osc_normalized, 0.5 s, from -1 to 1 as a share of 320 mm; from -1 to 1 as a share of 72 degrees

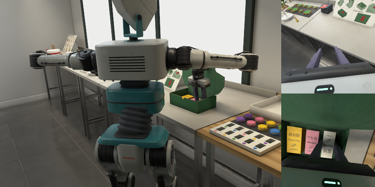R 342 -312 28, 11 -9 -99, -66 -75 0, 46. L 470 311 144, 73 -10 -67, -14 -99 0, 56. Base. Camera -1172 -355 582, 92 25 -30, 24 -97 -6

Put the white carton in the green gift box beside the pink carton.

[0.001, 0.000, 0.001, 0.000, 0.000, 0.000, 0.15, 0.000, 0.000, 0.000, 0.000, 0.000, 0.000, 0.13, 0.000, 0.000, 0.000]
